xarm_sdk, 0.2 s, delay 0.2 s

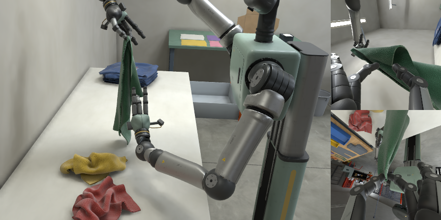R 570 -146 1319, -49 56 -67, -56 -79 -26, 0, tips 0 -10 143, 23 78 145, 0 8 147, -23 82 144. L 524 -77 1065, 23 -80 55, 15 -53 -84, 29, tips 0 24 145, 23 -102 130, 0 -23 146, -23 -101 131. Base. Camera 417 1241 1625, -1 -91 -41, -100 -1 5
right.set_servo_cartesian([569.8, -145.8, 1319.1, -159.0, 44.3, -20.4])
right.set_gripper_position(2)
right.move_thumb(0.0, -10.0, 143.2)
right.move_index(23.0, 77.8, 144.9)
right.move_middle(0.0, 8.1, 146.5)
right.move_ring(-23.0, 82.2, 143.7)
left.set_servo_cartesian([523.9, -77.4, 1065.0, -56.7, 0.1, -163.9])
left.set_gripper_position(195)
left.move_thumb(0.0, 24.0, 145.1)
left.move_index(23.0, -101.6, 130.2)
left.move_middle(0.0, -22.6, 146.3)
left.move_ring(-23.0, -100.9, 130.7)
base.move(0.0, 0.0, 0.0)

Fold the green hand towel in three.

right.set_servo_cartesian([569.6, -146.0, 1319.3, -158.9, 44.3, -20.4])
right.set_gripper_position(0)
right.move_thumb(0.0, 13.8, 129.5)
right.move_index(23.0, 77.9, 144.8)
right.move_middle(0.0, -29.6, 120.1)
right.move_ring(-23.0, 81.9, 143.9)
left.set_servo_cartesian([528.3, -94.9, 1066.8, -56.7, 0.2, -164.0])
left.set_gripper_position(199)
left.move_thumb(0.0, 24.4, 145.2)
left.move_index(23.0, -103.1, 129.5)
left.move_middle(0.0, -23.0, 146.4)
left.move_ring(-23.0, -102.8, 129.0)
base.move(0.0, -0.2, 0.0)
